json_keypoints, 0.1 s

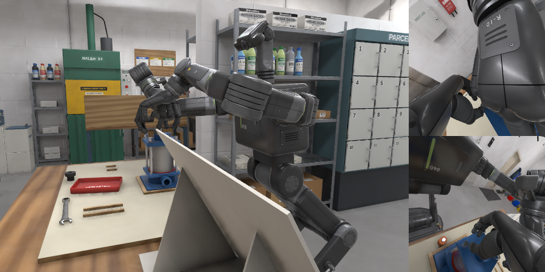R 395 -32 215, -6 9 -99, -58 81 11, 19, tips 15 30 125, 24 64 126, 6 64 126, -10 40 66, -22 40 59. L 479 41 210, 10 -3 -99, -96 28 -10, 20, tips 15 -30 124, 24 -64 126, 6 -64 126, -10 -40 66, -21 -39 59. Base. Camera 647 971 343, -35 -92 -16, -93 36 1
{"right": {"points": [402.3, -43.2, 334.6, 405.9, -47.8, 213.1, 383.2, -16.1, 217.6], "thumb": [14.9, 29.9, 124.6], "index": [23.6, 63.9, 125.7], "middle": [6.0, 64.3, 125.7], "ring": [-10.1, 40.3, 65.7], "little": [-21.8, 39.5, 59.2]}, "left": {"points": [467.5, 44.7, 329.8, 460.2, 46.5, 208.4, 498.1, 35.7, 212.4], "thumb": [15.2, -29.8, 124.1], "index": [23.9, -64.3, 125.5], "middle": [6.4, -64.4, 125.7], "ring": [-9.8, -40.1, 66.1], "little": [-21.1, -39.5, 59.2]}, "base": [0.0, 0.0, 0.000]}

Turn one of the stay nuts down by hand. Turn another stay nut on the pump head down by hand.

{"right": {"points": [404.1, -54.1, 329.9, 409.1, -58.5, 208.5, 381.1, -31.8, 212.6], "index": [24.0, 63.6, 125.9], "middle": [6.0, 64.2, 125.8], "ring": [-10.1, 40.3, 65.8], "little": [-21.6, 39.5, 58.9]}, "left": {"points": [466.9, 45.1, 329.6, 459.8, 46.7, 208.2, 497.4, 35.8, 212.2], "thumb": [15.3, -29.8, 124.1], "middle": [6.4, -64.5, 125.6], "ring": [-9.8, -40.1, 66.2], "little": [-21.7, -39.5, 59.7]}, "base": [0.1, 0.2, 0.000]}
